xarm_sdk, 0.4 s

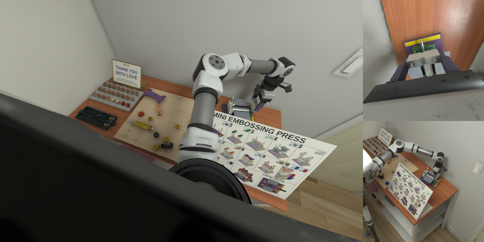R 834 -186 114, 0 0 -100, -97 -25 0, 75. Base. Head 22 56. Camera 236 27 641, 52 21 -83, 37 -93 0
arm.set_servo_cartesian([834.3, -186.4, 114.1, -179.8, 0.0, -75.7])
arm.set_gripper_position(579)
base.move(0.0, 0.0, 0.0)
head.move(22.0, 56.0)

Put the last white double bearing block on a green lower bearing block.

arm.set_servo_cartesian([833.8, -186.4, 77.5, -179.7, -0.1, -75.7])
arm.set_gripper_position(502)
base.move(0.1, -0.1, 0.0)
